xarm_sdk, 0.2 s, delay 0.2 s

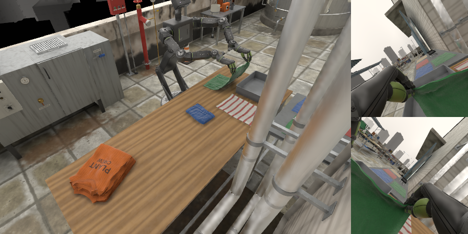R 774 -90 242, 56 -1 -83, 82 13 55, 0, tips 13 40 126, 21 52 126, 5 52 126, -12 47 121, -28 49 109. L 772 150 245, 56 -1 -83, -82 -10 -56, 0, tips 14 -39 125, 22 -51 126, 4 -53 126, -12 -47 122, -28 -49 109. Base. Camera 1496 -1459 1113, -54 49 -68, 70 71 -4
right.set_servo_cartesian([773.7, -90.3, 242.4, 146.4, 4.8, 95.6])
right.set_gripper_position(0)
right.move_thumb(12.7, 39.7, 125.7)
right.move_index(21.3, 52.0, 126.1)
right.move_middle(5.0, 51.7, 126.5)
right.move_ring(-12.5, 47.1, 121.2)
right.move_little(-28.0, 48.9, 108.7)
left.set_servo_cartesian([771.5, 150.1, 245.4, -145.8, -3.6, -85.5])
left.set_gripper_position(0)
left.move_thumb(13.8, -39.1, 125.2)
left.move_index(22.4, -50.6, 125.8)
left.move_middle(4.0, -52.7, 126.4)
left.move_ring(-12.4, -47.2, 121.9)
left.move_little(-27.9, -49.0, 109.3)
base.move(0.0, 0.0, 0.0)

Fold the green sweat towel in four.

right.set_servo_cartesian([761.4, -94.0, 233.3, 146.4, 4.8, 95.6])
right.move_thumb(18.9, 76.8, 108.4)
right.move_index(19.1, 31.7, 117.3)
right.move_middle(4.8, 40.3, 120.4)
right.move_ring(-12.5, 47.3, 121.6)
right.move_little(-27.9, 48.8, 108.7)
left.set_servo_cartesian([756.8, 146.7, 236.0, -145.8, -3.6, -85.5])
left.move_thumb(18.8, -74.1, 107.8)
left.move_index(18.7, -31.7, 117.0)
left.move_middle(4.8, -41.1, 120.3)
left.move_ring(-12.4, -48.0, 121.8)
left.move_little(-27.8, -49.8, 109.3)
base.move(-0.1, 0.0, 0.0)
